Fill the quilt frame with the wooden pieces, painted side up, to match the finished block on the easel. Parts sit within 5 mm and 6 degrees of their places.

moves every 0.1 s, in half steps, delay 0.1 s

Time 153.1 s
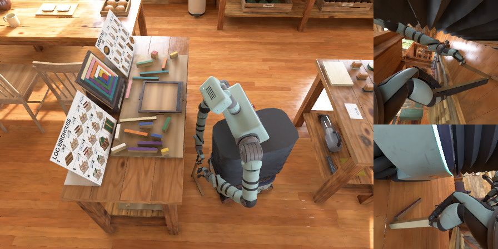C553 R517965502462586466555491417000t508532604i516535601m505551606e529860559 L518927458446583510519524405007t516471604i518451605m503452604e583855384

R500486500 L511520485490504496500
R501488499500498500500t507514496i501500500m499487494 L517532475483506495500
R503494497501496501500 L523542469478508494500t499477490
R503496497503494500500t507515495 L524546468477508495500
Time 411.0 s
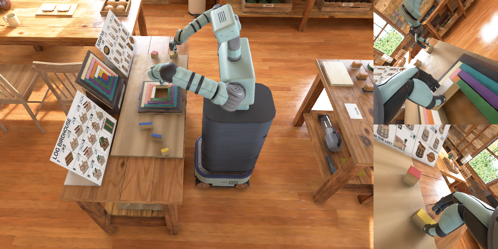C553 R471794636500600500444500583034t513516604i517563606m504563605e549725647 L456788547500600500499500400015t513475604i518448605m504447605e478699472

hold
hold
L501496496
hold
hold
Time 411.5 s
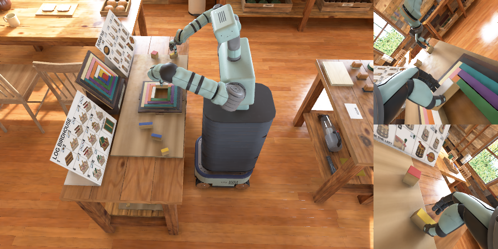C553 R471794636500600500444500583034t513516604i517563606m504563605e549725647 L456788547500600500499500400015t513475604i518448605m504447605e477699472

hold
L497502497503500506500
L493506496505502513500
L497506497503502514500
L506506497501500511500
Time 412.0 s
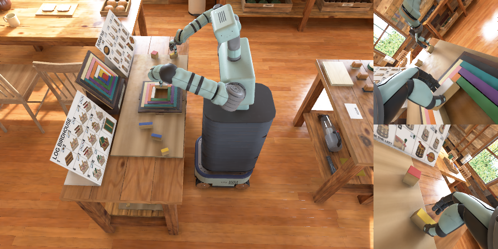C553 R471794636500600500444500583034t513516604i517563606m504563605e549725647 L454789547495600502498502400015t513475604i518448605m504447605e477699471

L511502497
L513498498500500500500
L504494498501500490500
L496492499500500479500
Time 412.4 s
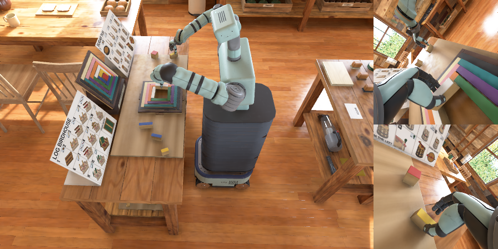C553 R471794636500600500444500583034t513516604i517563606m504563605e549725647 L456790547491600502498502400015t513475604i518448605m504447605e478698472

L494496497499500475500
L497500497500500476500
L496500499502500486500
L493500499501500499500
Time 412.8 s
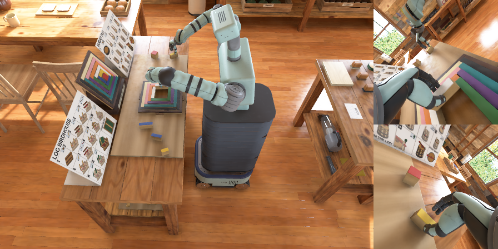C553 R471794636500600500444500583034t513516604i517563606m504563605e549725647 L455790547508600502498502400015t513475604i518448605m504447605e476704470

L500502500501500511500
L508504500501500520500
L508504500499500516500
L507508498500500506500
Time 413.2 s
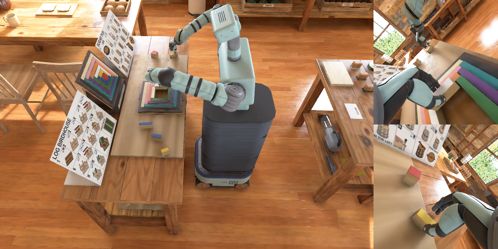C553 R471794636500600500444500583034t513516604i517563606m504563605e549725647 L454791547502600503498503400015t513475604i518448605m504447605e476703470

L504518498508500500500
L501526496516500501500
L501518493513500501500
L501504496
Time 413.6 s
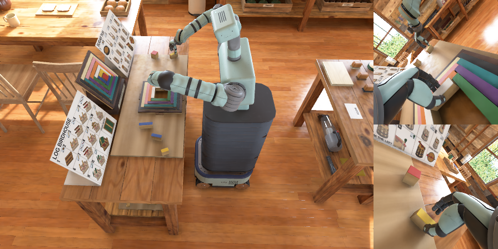C553 R471794636500600500444500583034t513516604i517563606m504563605e549725647 L455796547500600508498508400015t513475604i518448605m504447605e474709467

hold
hold
hold
L503498497
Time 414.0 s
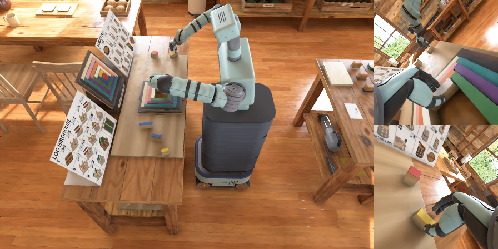C553 R471794636500600500444500583034t513516604i517563606m504563605e549725647 L455797547500599510498510401015t513475604i518448605m504447605e473710466

L503498500t501492498i500506498m500503499
L503498503t500499500i500500501m500501500
L502496504t500501500i500499500m500499500
Lt500501500i500497500m500497500
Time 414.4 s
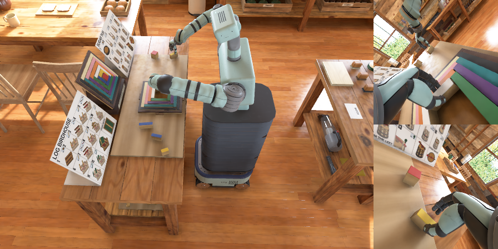C553 R471794636500600500444500583034t513516604i517563606m504563605e549725647 L455797547500599510498510401016t513476605i518449605m504448605e473711466

Lt500500499i500495500m500496500
Lt500501499i500495500m500496500
L501488499t500507500i500490500m500490500
L503474497t500506500i500489500m500490500
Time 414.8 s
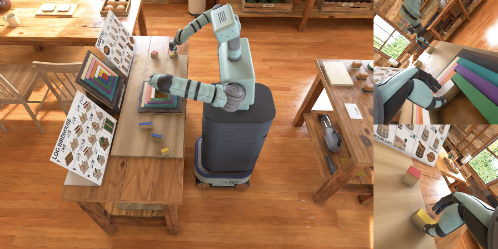C553 R471794636500600500444500583034t513516604i517563606m504563605e549725647 L455797548500599510498510401020t513478604i518445605m504445605e473711467

L499468480i500494500m500494500
L492472455499498499500m500499500
L482482422496496499500
L472490391494496500500i500501500
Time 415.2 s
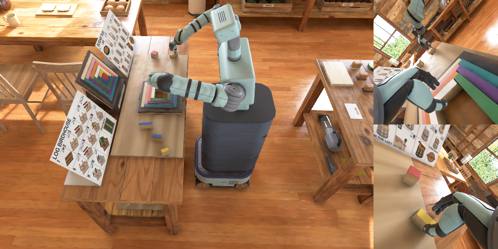C553 R471794636500600500444500583034t513516604i517563606m504563605e549725647 L454792544500600510499510400035t513483604i518436605m504436605e474706463

L469496374494496500500
L468498368496496499500
L470498367494494497500
L470498367493494499500
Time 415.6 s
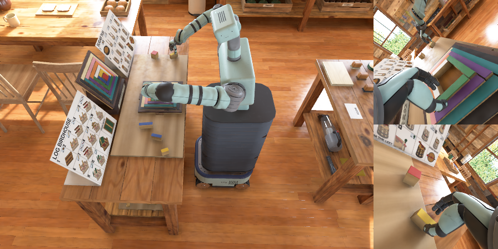C553 R471794636500600500444500583034t513516604i517563606m504563605e549725647 L447791518500600507502507400034t513484604i518437605m504437605e475703443

L468498368493496499500
L468498368493496499500
L473504384494496500500
L480516412496496499500
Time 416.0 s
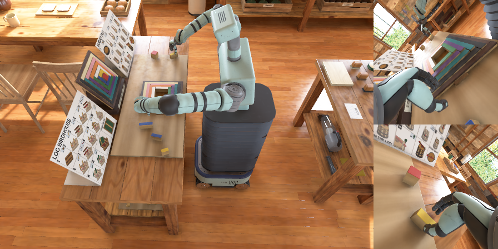C553 R471794636500600500444500583034t513516604i517563606m504563605e549725647 L439790489500600502506502400034t513484604i518437605m504437605e480702425

L486518444
L495508476
L501500496499500501500
L503496500
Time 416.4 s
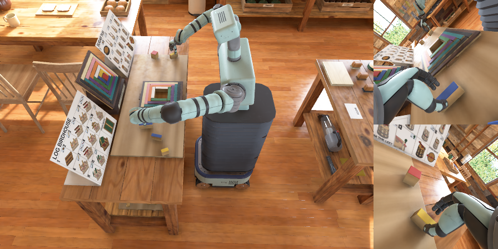C553 R471794636500600500444500583034t513516604i517563606m504563605e549725647 L436794476501600501508501400034t513484604i518437605m504437605e482705420

hold
hold
hold
L503514497t500499500i500501500m500501500e492506512
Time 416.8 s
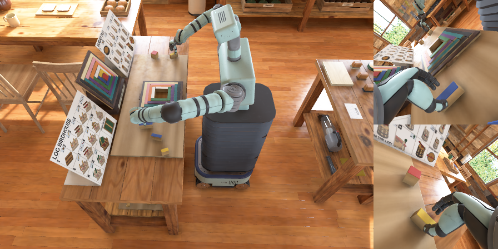C553 R471794636500600500444500583034t513516604i517563606m504563605e549725647 L436794476500600500508500400034t513484604i518437605m504437605e482705420

L503530494t500496500i500504500m500505500
L501522496
Lt500496500i500504500m500505500
Lt500497500i500504500m500505500
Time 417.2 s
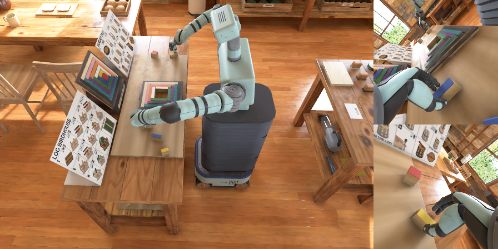C553 R471794636500600500444500583034t513516604i517563606m504563605e549725647 L435798476500600500508500400027t513481604i518441605m504441605e481707421

Lt500497500i500504500m500505500
Lt500497500i500504500m500505500
Lt500497500i500504500m500505500
Lt500496500i500504500m500505500
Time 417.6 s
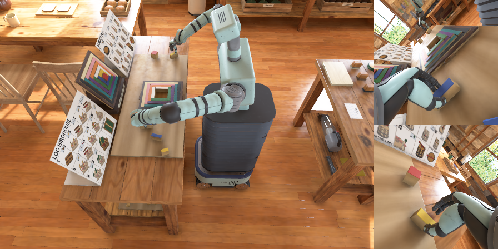C553 R471794636500600500444500583034t513516604i517563606m504563605e549725647 L436798476500600500508500400019t513478604i518445605m504447605e481707421

Lt500501500i500504500m499500500
Li500504500m500499500
Lt500496499i500501499m500502499
L501496499t501487497i499504498m500505498
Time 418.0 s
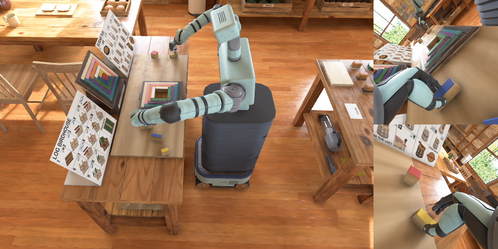C553 R471794636500600500444500583034t513516604i517563606m504563605e549725647 L436798476500600500508500400018t513479605i518449605m503447606e481707421

L503490500500496500500t502481495i499508497m500507498
L509478514500482500500t502482495i499510497
L516464530499464501500t501483495m501507498
L524440548499444501500i500511496m501508497
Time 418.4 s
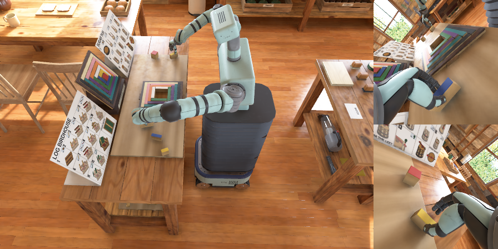C553 R471794636500600500444500583034t513516604i517563606m504563605e549725647 L437795478500600500518500402015t513475604i517448605m503448606e481704421

L527424562500430500500
L530448565501428499500
L530482565500432500500
L528496564500438500500
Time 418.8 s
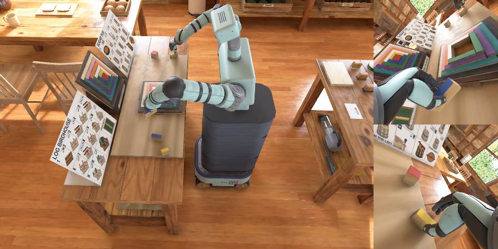C553 R471794636500600500445500583034t513516604i517563606m504563605e549725647 L443784492500600500564500423014t513476604i518449605m504449606e484685434

L528498564500442500500e502476607
L528498564500448500500e503488598
L531496564499452501500e504498588
L533496565499456501500e505506578
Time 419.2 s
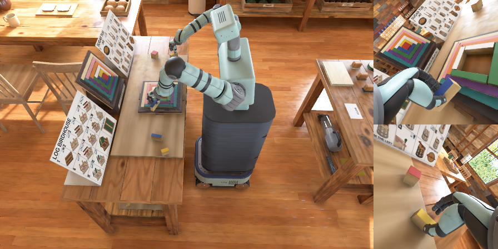C553 R471794636500600500444500583034t513516604i517563606m504563605e548725647 L448784506500600500590500457014t513476604i518449605m504449606e485678457

L531498564500462500500e505512569
L528498564500466500500e501520561
L530498565500470500500e501522555
L533498565500476500500e508518559
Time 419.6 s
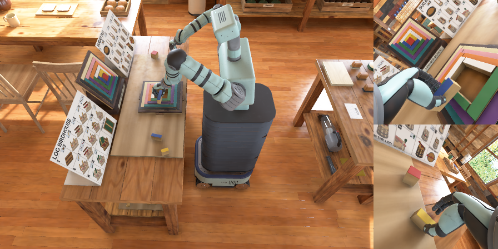C553 R471794636500600500444500583034t513516604i517563606m504563605e548725647 L455784521500600499599500485014t513476604i518449605m504449606e487680472

L530498562501482501500e510520558
L525506550501488501500e497528536
L519514533503494500500e487536518
L508508515e490524508
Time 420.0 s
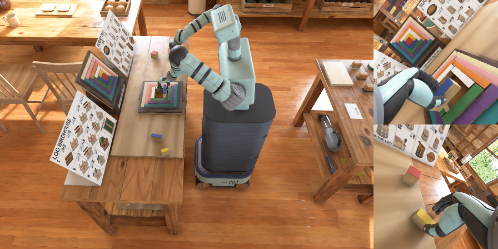C553 R471794636500600500444500583034t513516604i517563606m504563605e548725647 L461786533500600500600500497014t513476604i518449605m504449606e488685483

L503500503500500500500e496510502
hold
hold
hold
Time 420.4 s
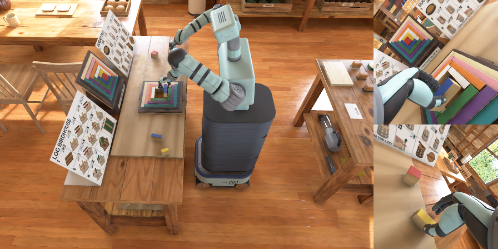C553 R471794636500600500444500583034t513516604i517563606m504563605e548725647 L461787535500600500600500498014t513476604i518449605m504449606e487687484

Le481522482
Le464540462
L500498497e461552459
L499500499497500500500e472544474
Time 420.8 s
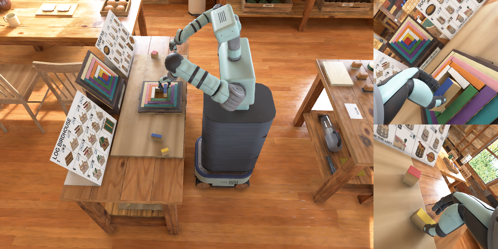C553 R471794636500600500444500583034t513516604i517563606m504563605e548725647 L462786535500600499600500498014t513476604i518449605m504449606e483691480

L499504501486504501500i499509497e492526509
L500508503480506501500
L502506504483504501500
L502502504489500501500
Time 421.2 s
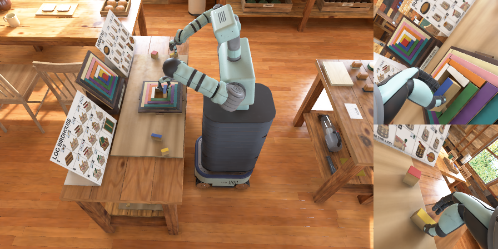C553 R471794636500600500444500583034t513516604i517563606m504563605e549725647 L461788535500599489600500495014t513476604i517448605m504449606e480697479

L502500507
L503500503504500501500
L503504494517500502500
L502506489520500499500
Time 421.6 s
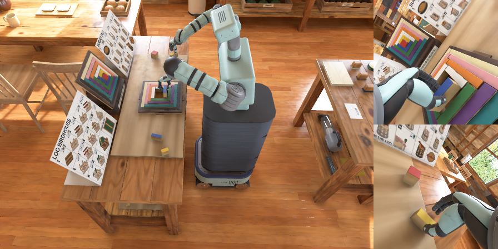C553 R471794636500600500444500583034t513516604i517563606m504563605e548725647 L461789536499599488600500495014t513476604i517448605m504449606e481698482

L504506490511500499500
L503512494504500496500
L500524497501500487500
L499526499499500486500
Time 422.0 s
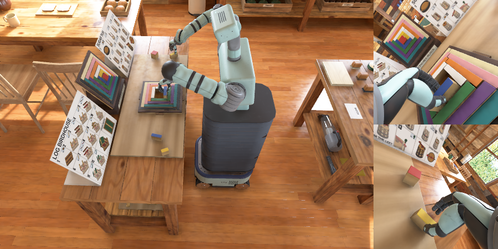C553 R471794636500600500444500583034t513516604i517563606m504563605e549725647 L461792535503600496600497496014t513476604i517448605m504449606e479700478

L500512497
hold
hold
L507500498t500487496i500508498m500506497
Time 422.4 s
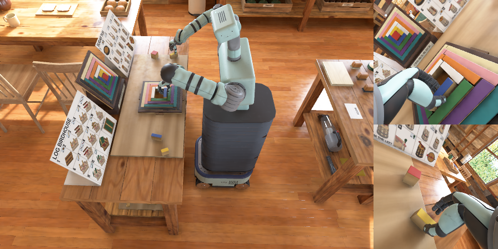C553 R471794636500600500444500583034t513516604i517563606m504563605e549725647 L461795535508600496600492495014t513475604i517448605m504449606e477703477

L510500498t500495499i500503499m500502499
Lt500501500i500500499m500499500
Lt500502500i500499500
L504498498t500503500i500499500m500499500
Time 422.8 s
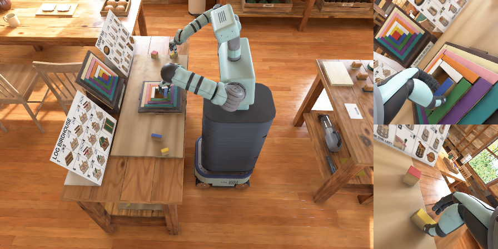C553 R471794636500600500444500583034t513516604i517563606m504563605e549725647 L462795535507600496600492496017t513476604i518447605m504447606e478703477

L504494498t500503500i500498500m500498500
L504482498t500506500i500495500m500494499
L504472496500502500500t500508500i500492500m500490499
L516476479500504500500t500505500m500492499
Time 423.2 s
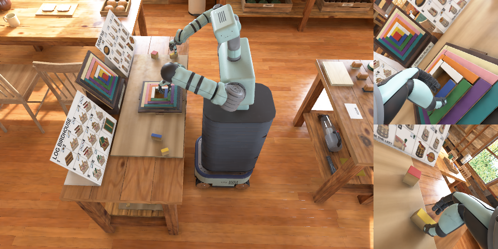C553 R471794636500600500444500583034t513516604i517563606m504563605e549725647 L462793535508600496600492495024t513480604i518443605m504443606e478702477

L532484459501506501500
L544492440501512501500m500499500
L550496424501516501500
L547498419503522500500
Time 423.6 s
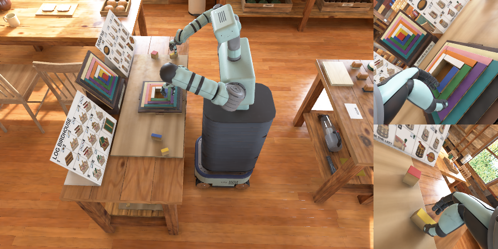C553 R471794636500600500444500583034t513516604i517563606m504563605e549725647 L469790525506600496599493488034t513484604i518438605m504437605e478697470

L540498417503528500500
L530500416501532501500
L522500417501534501500
L513498417501540499500
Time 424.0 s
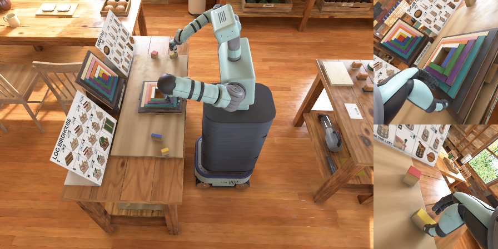C553 R471794636500600500444500583034t513516604i517563606m504563605e549725647 L476791507504600497594495466034t513484604i518438605m504437605e476696451

L505498418503546500500e534498371
L496498418503548500500
L489498417503552500500
L476500419503558500500
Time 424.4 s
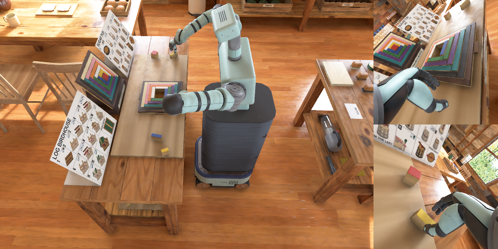C553 R471794636500600500444500583034t513516604i517563606m504563605e549725647 L476791489504600498576496435034t513484604i518438605m504437605e483696423

L468498422501560501500
L470496438501552501500
L472496453501540501500
L471496463501534501500
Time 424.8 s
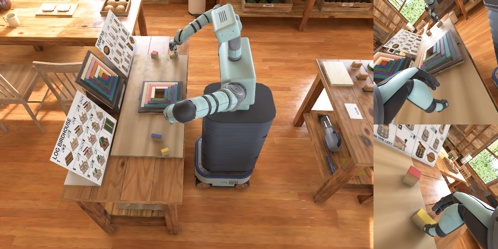C553 R471794636500600500444500583034t513516604i517563606m504563605e549726647 L470791474502600499543499410034t513484604i518438605m504437605e494691409

L474496463500534500500e503498500
L464498451500548500500
L444500430500568500500e495542479
L442504433501568501500e485556484
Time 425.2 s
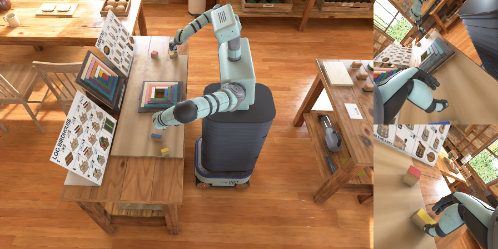C553 R471794636500600500444500583034t513516604i517563606m504563605e549725647 L462791464501600500510500401034t513484604i518438605m504437605e496691408

L454516447500552500500e478562491
L473514470500530500500e483542498
L492504490e493514502
L503498500499502501500e496506502
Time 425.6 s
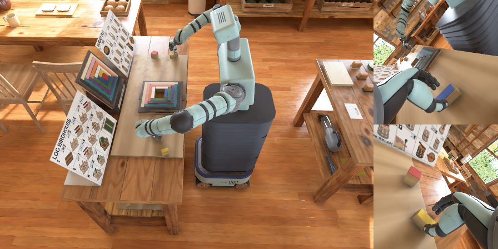C553 R471794636500600500444500583034t513516604i517563606m504563605e549725647 L453793454501600500477501403034t513484604i518438605m504437605e493702405

Le497506500
hold
Lt500499500i500501500m500501500
L500512500t500495500i500505500m500505500
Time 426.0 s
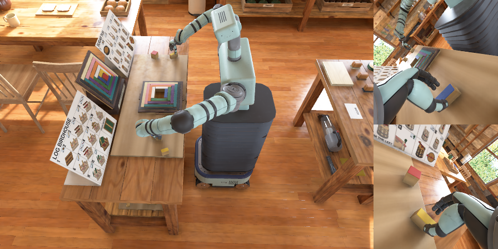C553 R471794636500600500444500583034t513516604i517563606m504563605e549725647 L453793454500600500477500403034t513484604i518438605m504437605e493702405

L500528500501500501500e490532499
L501524501t500495500i500505500m500505500e496526496
L503510500t500496500i500505500m500505500e499510499
Lt500496500i500505500m500505500e500502500
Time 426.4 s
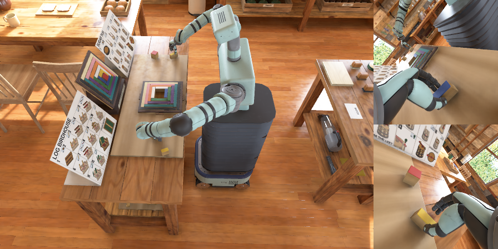C553 R471794636500600500444500583034t513516604i517563606m504563605e549725647 L453798455500600500477500403024t513479604i518443605m504442605e492706405

Li500505500m500505500
L501496499t499496500i500505500m500505500
Lt499501500i500501500m500505500
Lt500496499i500503499m500501499
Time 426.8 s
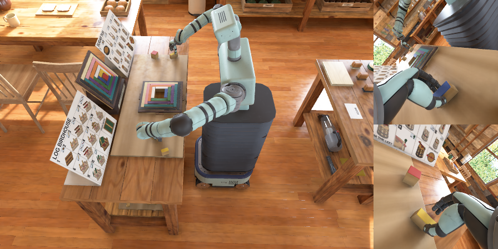C553 R471794636500600500444500583034t513516604i517563606m504563605e549725647 L453798455500600500477500403017t513477605i518448606m504447606e492707405

Lt501489497i500506498m500502499
Lt502482494i499510496m500503497
Lt502482494i499510496m500505497
L503496500i499511496m500506497
